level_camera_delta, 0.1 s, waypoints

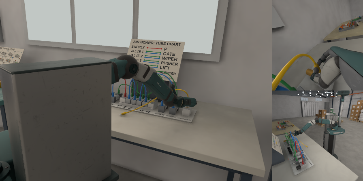R 330 424 1179, 14 44 89, 99 0 -15, 3, tips 19 34 106, 18 58 107, 7 45 63. Base. Camera 502, 1 29 96, 100 -4 0

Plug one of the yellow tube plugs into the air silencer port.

R502500498499500501497t501507497i502492495m500500500 B499500500
